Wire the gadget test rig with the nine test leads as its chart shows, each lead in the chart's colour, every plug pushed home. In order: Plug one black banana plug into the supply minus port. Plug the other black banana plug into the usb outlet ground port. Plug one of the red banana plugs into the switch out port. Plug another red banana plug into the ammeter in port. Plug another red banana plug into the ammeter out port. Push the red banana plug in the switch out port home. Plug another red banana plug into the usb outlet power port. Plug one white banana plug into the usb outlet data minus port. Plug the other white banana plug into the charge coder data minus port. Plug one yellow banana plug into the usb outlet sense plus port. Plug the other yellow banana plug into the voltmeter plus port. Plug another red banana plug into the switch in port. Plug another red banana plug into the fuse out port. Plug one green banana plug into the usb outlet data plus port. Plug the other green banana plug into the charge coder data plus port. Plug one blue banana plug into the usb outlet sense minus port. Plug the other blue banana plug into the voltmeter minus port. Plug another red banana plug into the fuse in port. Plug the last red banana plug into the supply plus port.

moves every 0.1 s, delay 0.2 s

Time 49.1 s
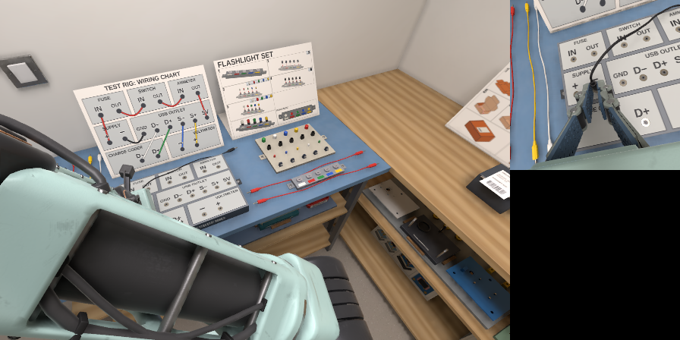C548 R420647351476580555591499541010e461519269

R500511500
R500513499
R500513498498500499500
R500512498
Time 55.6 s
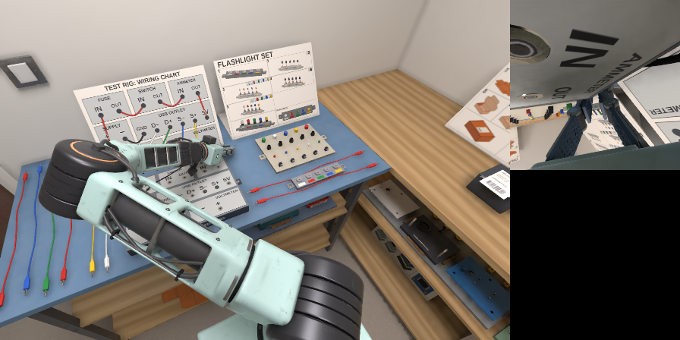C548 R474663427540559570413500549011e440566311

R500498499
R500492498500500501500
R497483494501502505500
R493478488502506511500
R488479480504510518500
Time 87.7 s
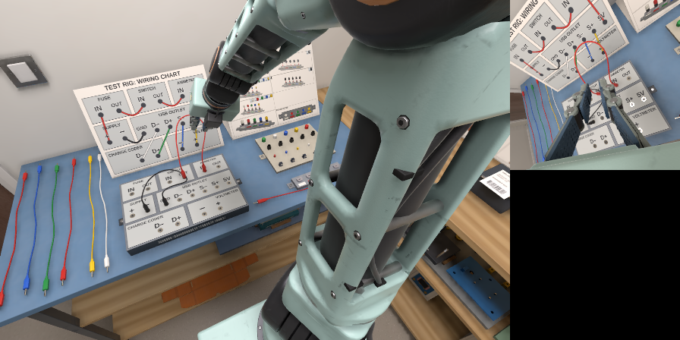C548 R464601386458579545591539516018e522498287

R544538494470515516500
R546540494469515513500
R546540493468514512500
R546539493468514510500
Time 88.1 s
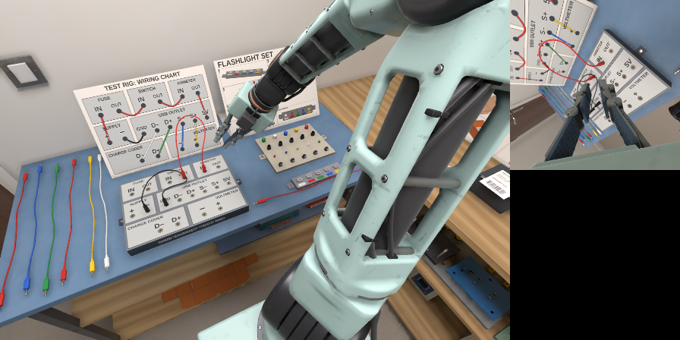C548 R481614384444580520576560475018e539504303

R546539494468514508500
R545539494467513507500
R545539494466512505500
R542536494468510504500
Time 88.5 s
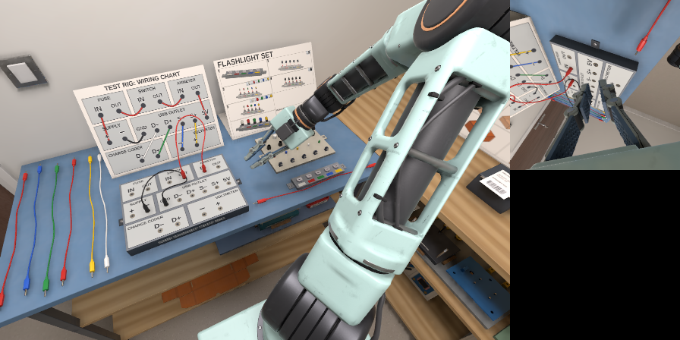C548 R501631381432573495557547432018e556519321

R537531495472509503500
R527523497480506501500
R516514498487503500500
R507507499e504512504
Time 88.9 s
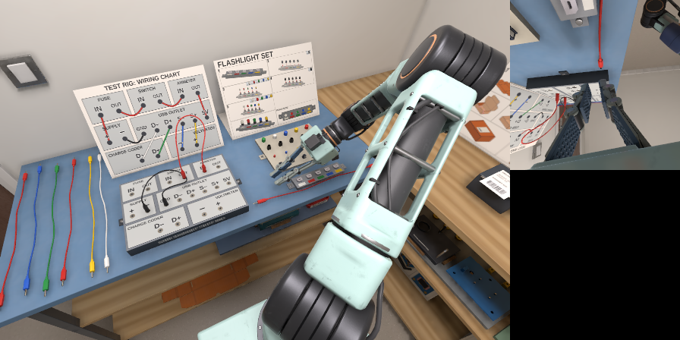C548 R518645379425561475543516411018e566542336

R502502500499500499500
hold
hold
hold
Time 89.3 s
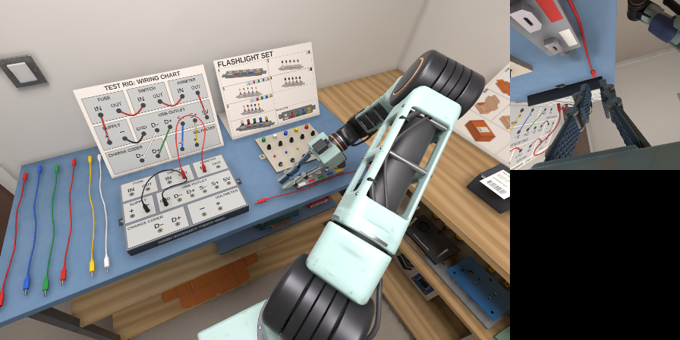C548 R525651378424556468539500408018e568548339

hold
R494503498500501500500
R487507496
R478512492501501498500
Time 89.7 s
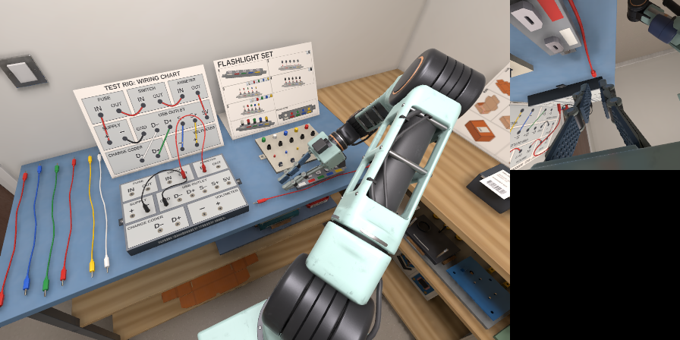C548 R525651378424557468539500408018e568548339

R472516490501501497500
R472518489501501498500
R476518491501501498500
R484515494
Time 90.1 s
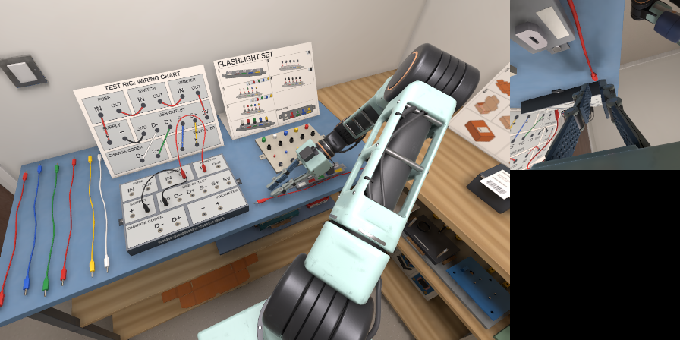C548 R514657374425559470537500407018e565547340

R491511496
R496507499
hold
hold
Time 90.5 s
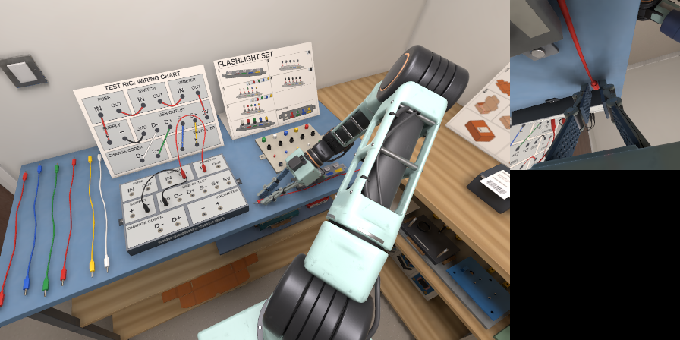C548 R508663372425560471537500407018e563548342

R499503500500500500491
R499503500500500500491
R498503500500500500491
R499503500500500499494
R499503500500500499494
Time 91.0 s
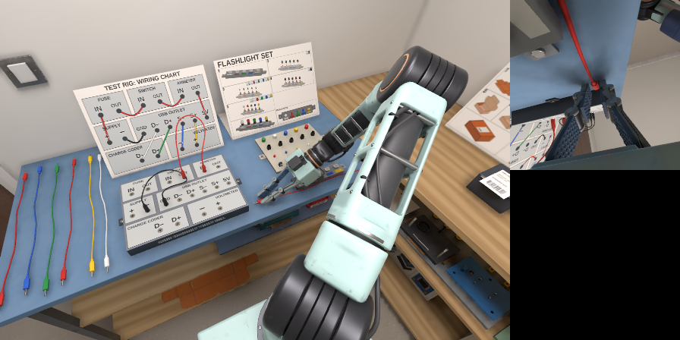C548 R508663372425560471537500407013e563548342

R499503499500500500494
R499503499500500500495
hold
hold
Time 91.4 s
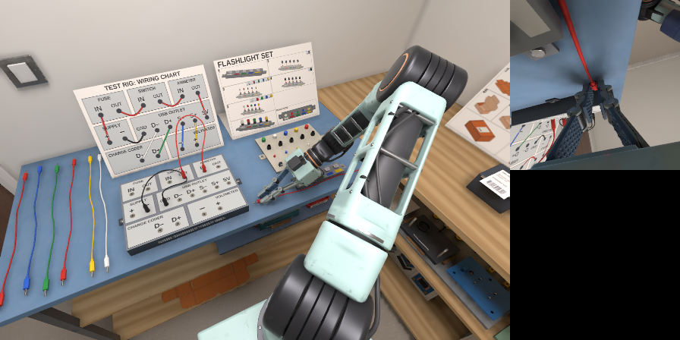C548 R508663372425560471537500407010e563548342

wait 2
R499498499
R498491499501500500500
R493477496503499502500
R487466493506498505500
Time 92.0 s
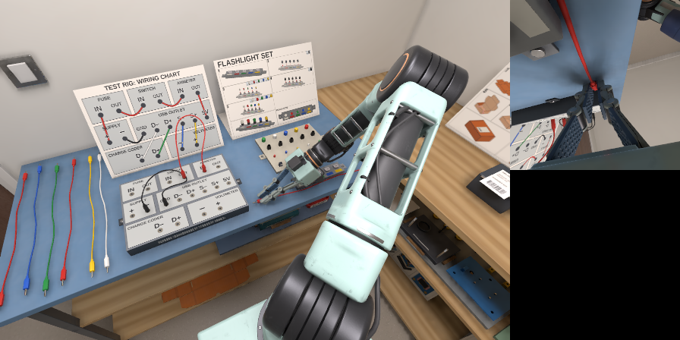C548 R508662372426560471537500407010e563548342

R477459487511496508500e505471476
R468455482514494510500e504469472
R464453479516492507500e494464470
R461452478516490504500
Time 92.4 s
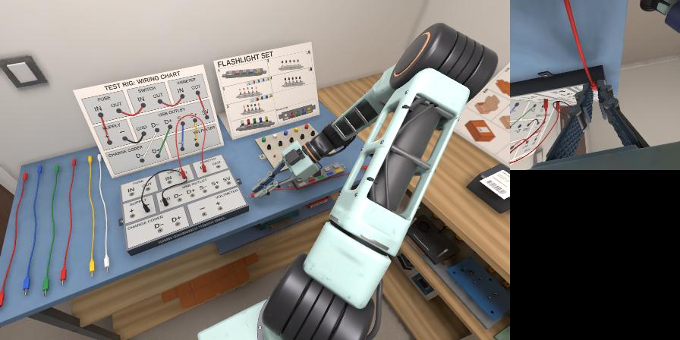C548 R501649369422558475539512409010e564537334

R460452478516489500500
R460452478515488497500
R460452477514487495500
R460453478513486494500
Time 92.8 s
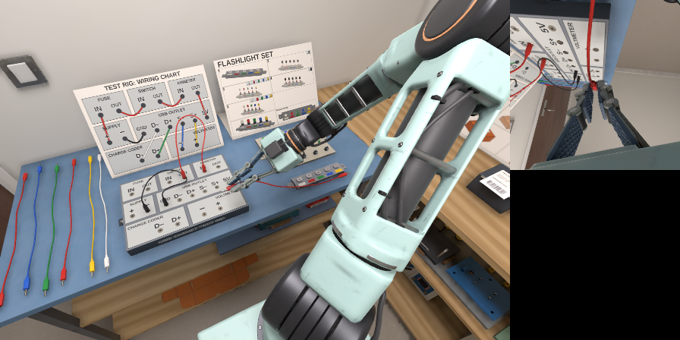C548 R485628359423560479550536421010e556518319

R461455485514486494500
R460456496515486494500
R461458512516486494500
R463461527518487494500
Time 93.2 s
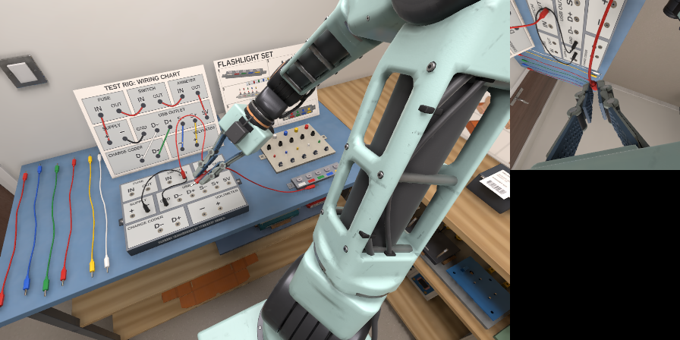C548 R467607350434572479568546443010e534501299

R470469537520487495500
R479478541522487495500
R494493543525487494500
R509508541527488493500e501501501
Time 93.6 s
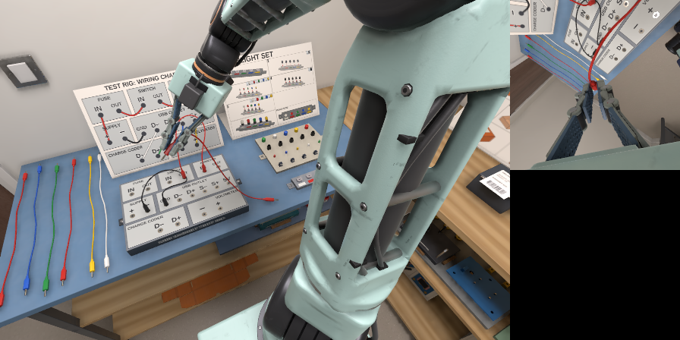C548 R452590359446583488582549472010e525499294

R521518539529488492500
R528524538529489489500
R531529538528490487500
R531531538527491486500
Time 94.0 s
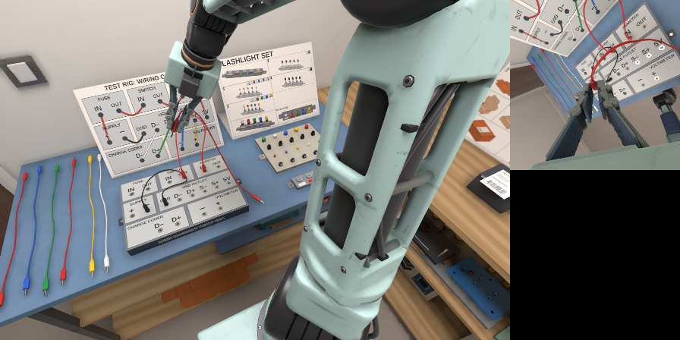C548 R453592377455589512589544508010e525500296

R528536533523492487500
R521539524518494488500
R512536514513497492500
R505529504507499496500
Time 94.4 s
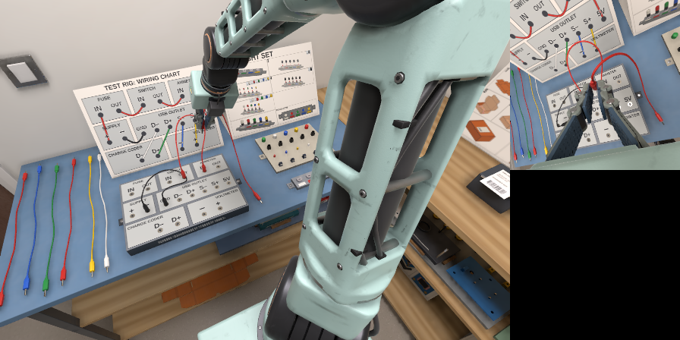C548 R465606393468586541592518534010e525501299

R504526500504499497500
R504526501504499497500
R502528500503499497500
R500530500503500498500
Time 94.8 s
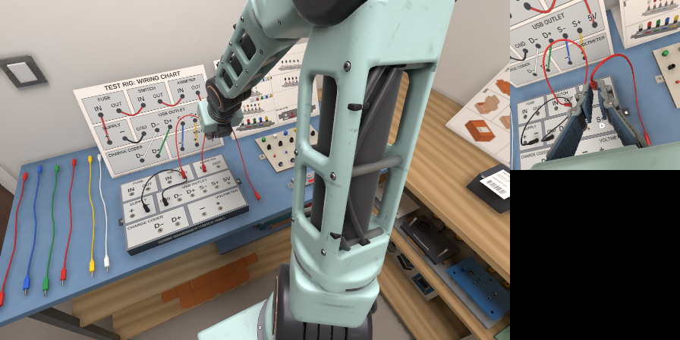C548 R468620397473582551592505540010e518502305

R501533500502500498500
R501534500502500498500
R502533500
R501526500
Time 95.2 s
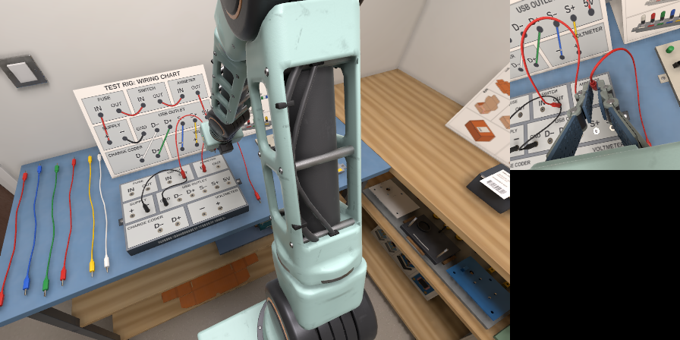C548 R469631398475580554591501541010e504506310

R501517500
R500509500
hold
R500501500
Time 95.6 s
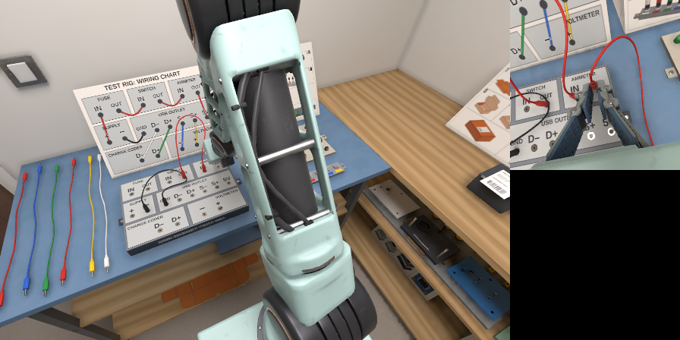C548 R469645398476580555591499541010e495512316

hold
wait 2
R500502500
R501504500
R501506500
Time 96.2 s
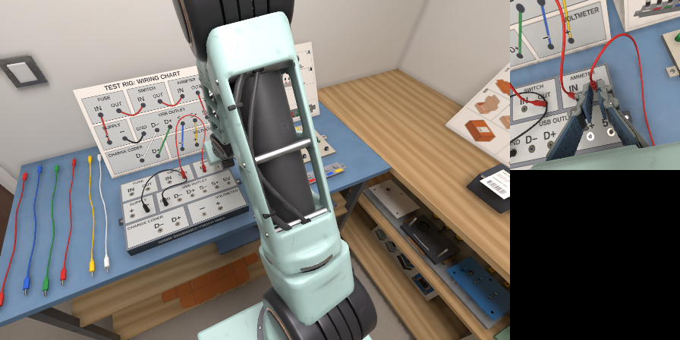C548 R469646398476580555591499541010e494512317

R500508499
R500510499
R500511500
R500512500499499499500
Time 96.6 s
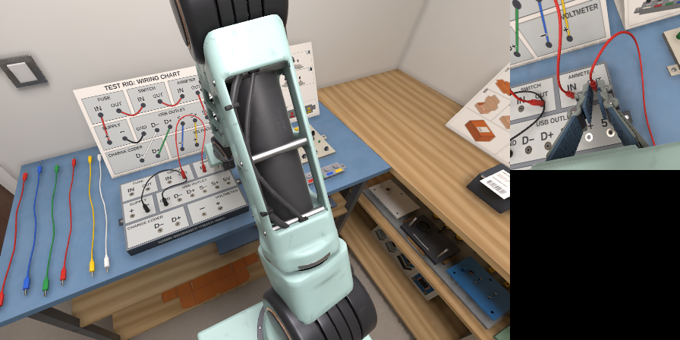C548 R469648398476580555591499541010e493514319

R500514500
R501513499498500499500
R501515499
hold
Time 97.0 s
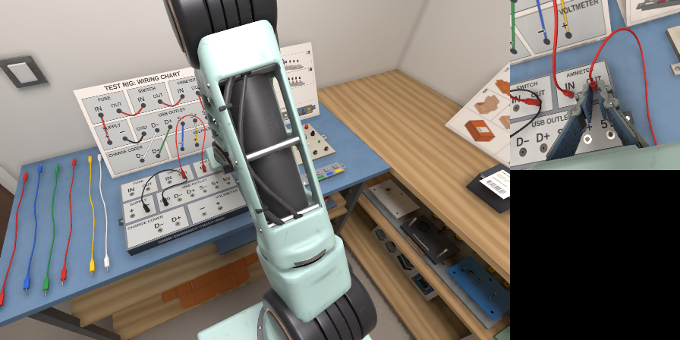C548 R469651398476579556591499541010e491516322

hold
R501508499
hold
R501506499
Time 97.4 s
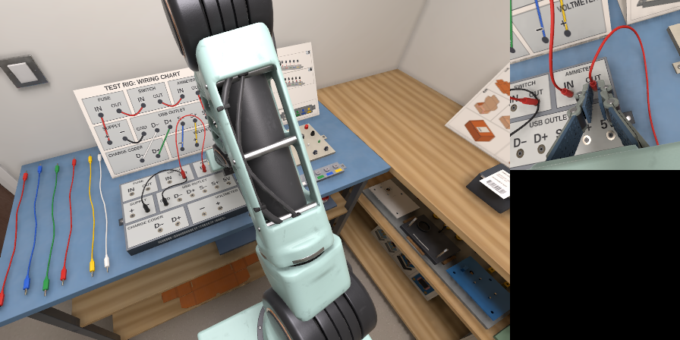C548 R469653398476579556591499541010e491517323

R501503499
R501501499
R501499499498500499510
hold
hold
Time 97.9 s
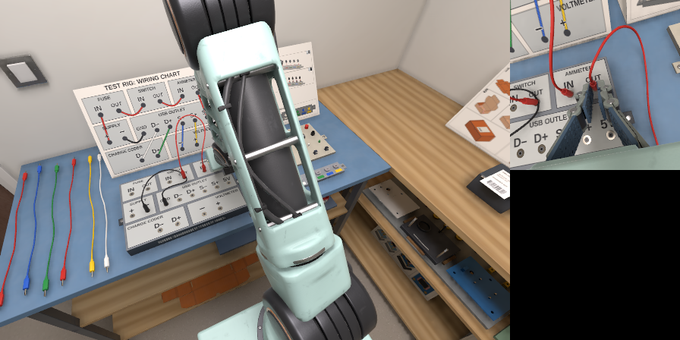C548 R469653398476580555591499541010e491517322

hold
hold
R500497499
R501492497
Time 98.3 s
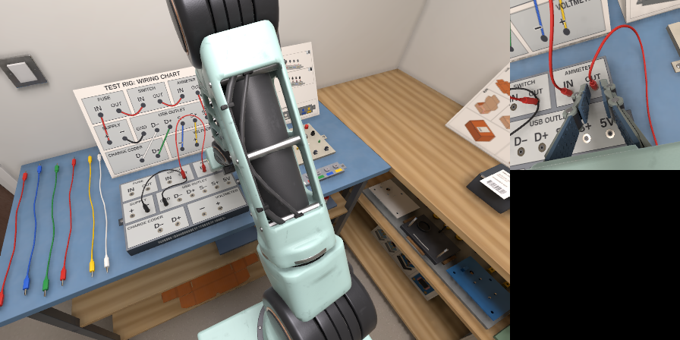C548 R469652397477581554591499541021e492516322

R503481494
R504469493
R503456493
R502446494
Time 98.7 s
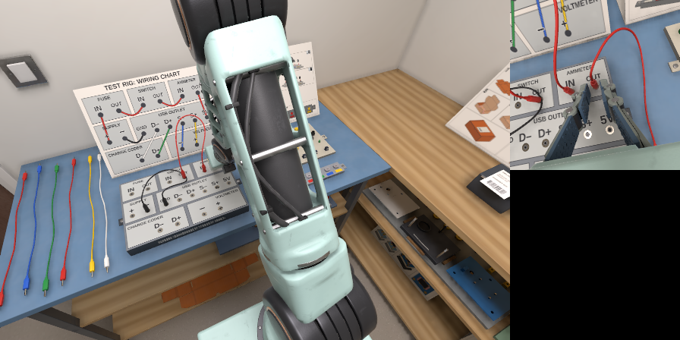C548 R470648396477581554591499541021e495513318

R501448496500499500500
R500458498
R498464500500498499500
R495466498500497499497
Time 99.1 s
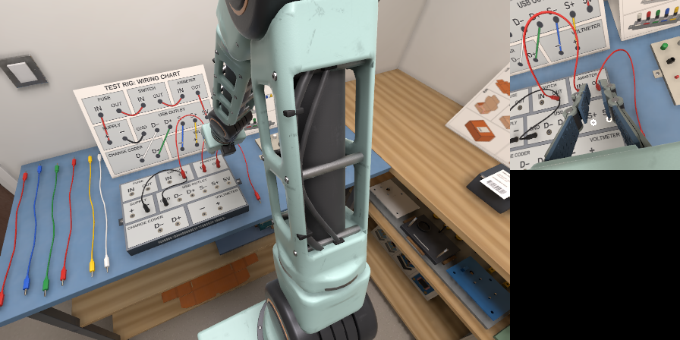C548 R471627393476581554591499542021e509502303

R486464493500493500500e515494479
R473465487499488501500e508495480
R460478482500483501500
R455495480501480501500
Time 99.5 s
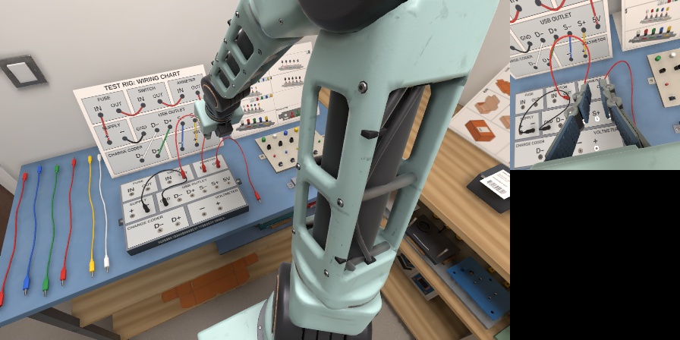C548 R468611391474581552588498547018e519499294

R462516483500483502500
R473532488500488502500
R485545494501493502500
R494551497
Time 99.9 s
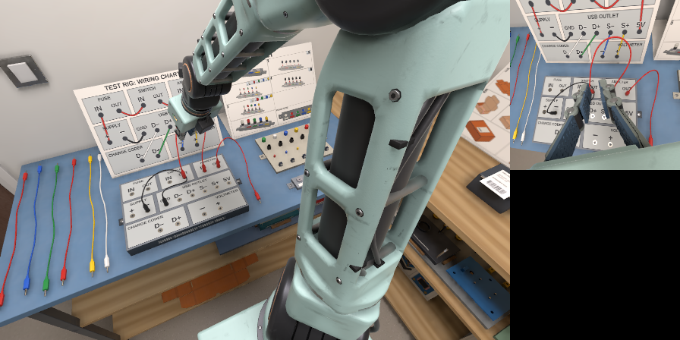C548 R452607383460581544574499567018e521499295

R499548499
R500543499
R500537499
R500531500500500500500
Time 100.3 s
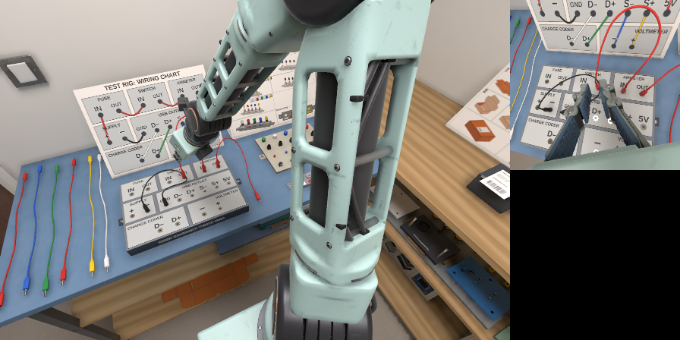C548 R447627382457580542570500572018e518505310

R501521500
R501514500
hold
R500502500
